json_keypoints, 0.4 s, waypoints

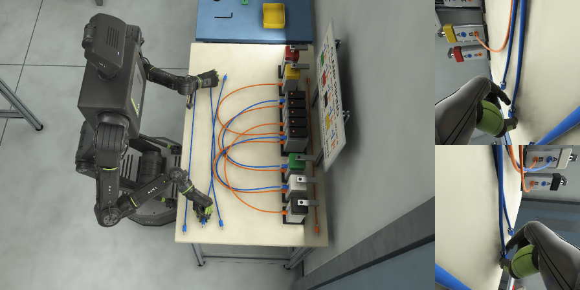R 354 -393 13, 4 -79 -62, 100 1 6, 1, tips 15 35 124, 16 59 125, 7 44 65, -9 40 58, -21 40 53. L 351 300 15, -1 79 -61, -100 1 2, 13, tips 15 -27 124, 15 -67 126, 6 -43 74, -10 -41 66, -21 -39 60. Base. Camera 449 -786 1607, -3 42 -91, 100 4 -1
{"right": {"points": [349.1, -298.3, 87.3, 343.5, -392.7, 12.6, 364.8, -392.5, 13.8], "thumb": [15.0, 35.0, 123.8], "index": [15.8, 59.1, 125.1], "middle": [6.7, 43.6, 65.3], "ring": [-9.3, 40.1, 58.2], "little": [-21.1, 40.0, 52.9]}, "left": {"points": [351.5, 205.8, 88.4, 333.9, 300.5, 15.0, 367.3, 300.3, 14.3], "thumb": [15.2, -26.6, 124.3], "index": [15.2, -66.6, 125.6], "middle": [6.4, -43.2, 74.2], "ring": [-10.0, -40.6, 65.9], "little": [-21.4, -39.2, 59.6]}, "base": [0.0, 0.0, 0.000]}

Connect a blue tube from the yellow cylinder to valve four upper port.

{"right": {"points": [349.8, -297.8, 86.8, 343.7, -392.4, 12.5, 364.3, -392.2, 13.4], "thumb": [15.9, 46.4, 120.0], "index": [17.6, 48.1, 121.4], "middle": [6.7, 44.1, 63.6], "ring": [-9.4, 40.6, 57.7], "little": [-20.9, 40.4, 52.3]}, "left": {"points": [347.0, 208.5, 85.6, 339.7, 303.4, 11.8, 360.7, 303.3, 12.5], "thumb": [15.0, -34.4, 124.3], "index": [15.9, -56.0, 125.7], "middle": [6.4, -43.4, 73.8], "ring": [-10.0, -40.7, 65.6], "little": [-20.6, -39.3, 59.2]}, "base": [0.1, 0.2, 0.000]}
